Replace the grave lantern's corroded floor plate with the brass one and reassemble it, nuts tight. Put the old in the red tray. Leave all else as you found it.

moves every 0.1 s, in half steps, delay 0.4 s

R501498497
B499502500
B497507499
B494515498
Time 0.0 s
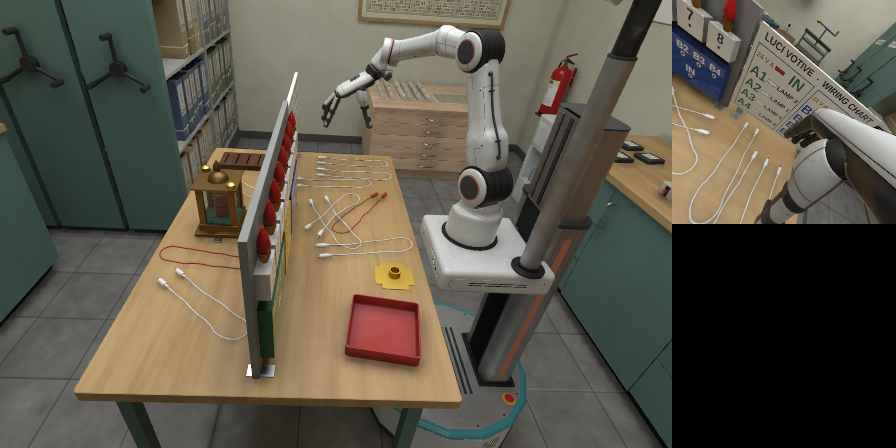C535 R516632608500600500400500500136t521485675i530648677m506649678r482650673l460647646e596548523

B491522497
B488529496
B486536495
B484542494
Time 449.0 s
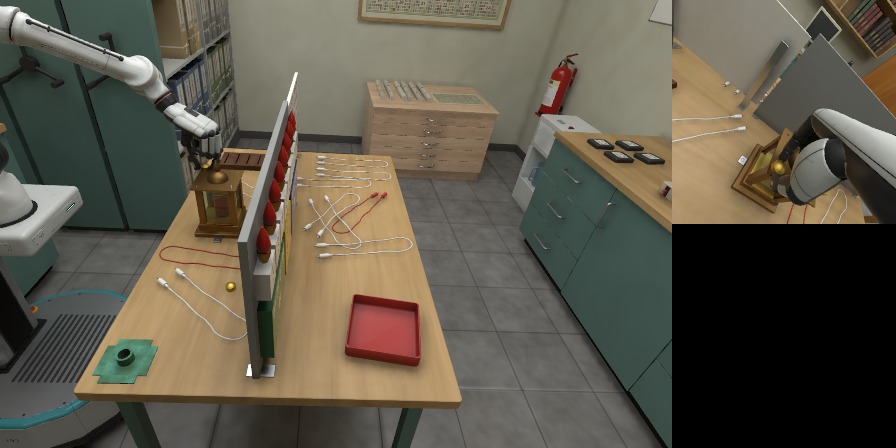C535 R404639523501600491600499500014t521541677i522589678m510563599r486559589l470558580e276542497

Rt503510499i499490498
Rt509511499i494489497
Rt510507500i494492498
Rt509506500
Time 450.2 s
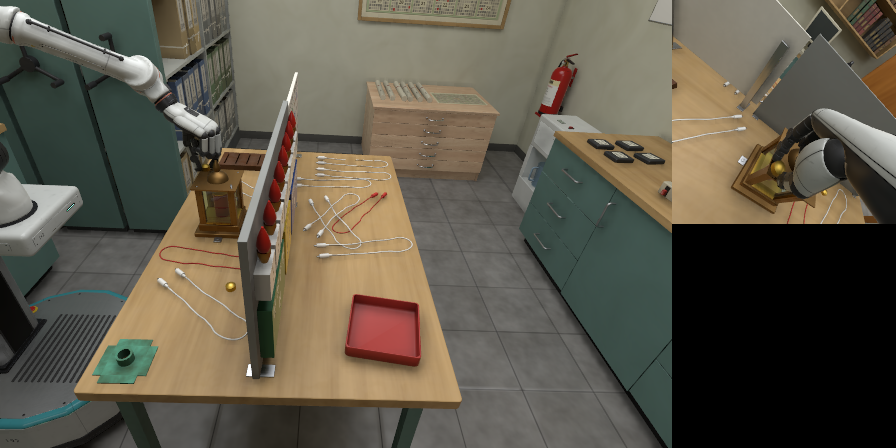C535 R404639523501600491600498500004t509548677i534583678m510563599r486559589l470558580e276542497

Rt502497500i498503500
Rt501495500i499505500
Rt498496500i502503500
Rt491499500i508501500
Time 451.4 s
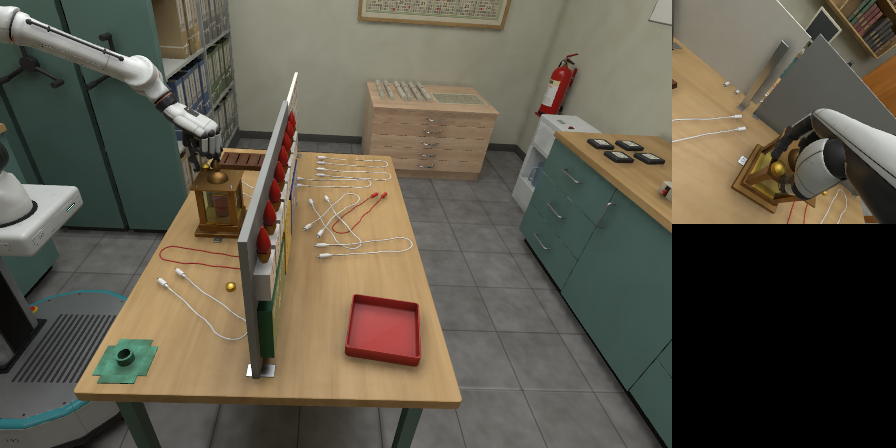C535 R404639523501600491600499500006t503546677i541584678m510563599r486559589l470558580e276542497

Rt510505499i494493497
Rt511505498i493494496
Rt513506498i493493497
Rt513507497i493492496
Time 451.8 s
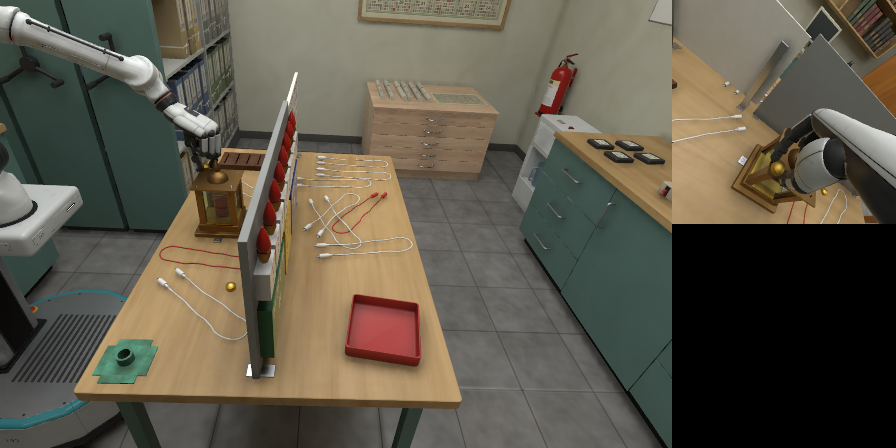C535 R404639523502600491600498500000t505551677i538579678m510563599r486559589l470558580e276542497

Rt512508497i493491496
Rt511510497i494490496
Rt509511497i496490497
Rt503498500i498502500
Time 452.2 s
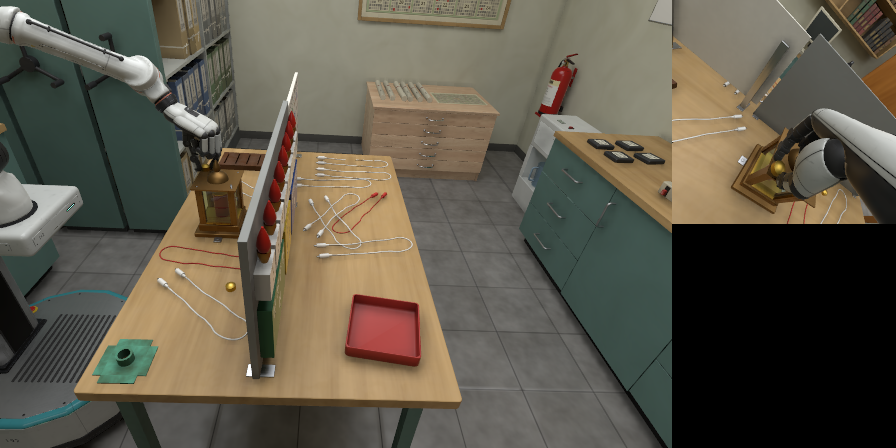C535 R404639523501600491600499500005t511547677i532584678m510563599r486559589l470558580e276542497

Rt502495500i500504500
Rt500495500i501504500
Rt495498500i506502500
Rt487502500i512498500
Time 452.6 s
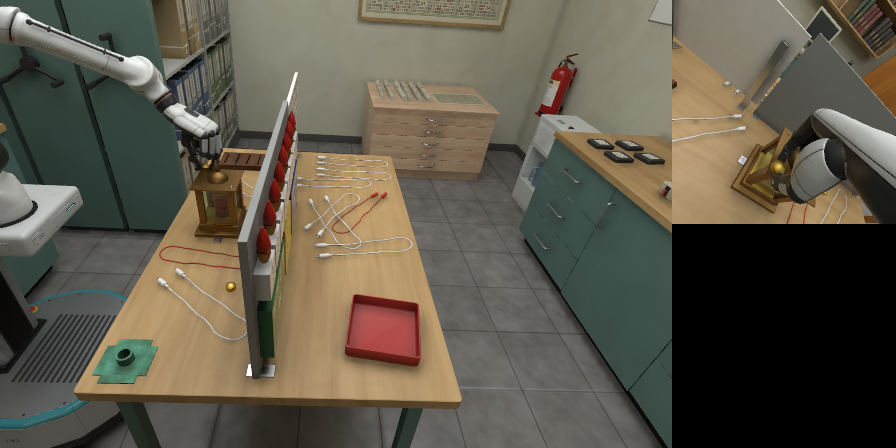C535 R404640523501600491600499500009t520544677i523586678m510563599r486559589l470558580e276542497

Rt483507500i516494500
Rt486509500i513492500
Rt495510500i505491499
Rt503511499i497490498
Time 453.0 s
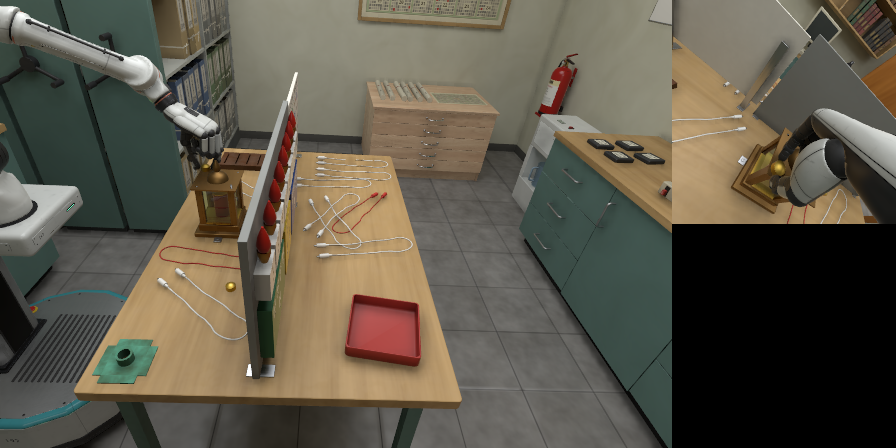C535 R404639523502600491600498500016t520539677i524590678m510563599r486559589l470558580e276542497

Rt509511499i494489497
Rt510506500i495492498
Ri495493498
Rt510505499i494494497
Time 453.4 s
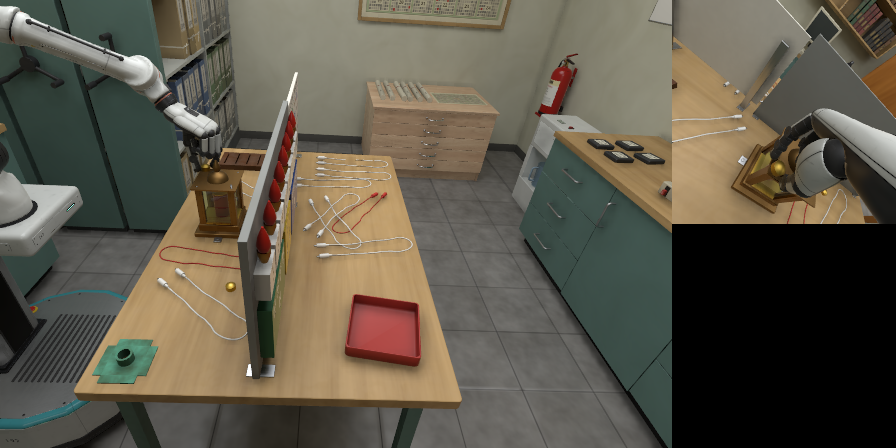C535 R404639523501600491600499500003t503548677i541582678m510563599r486559589l470558580e276542497

Rt511505498i494494497
Rt512506497i493494496
Rt512507497i493493496
Rt513508497i493492496
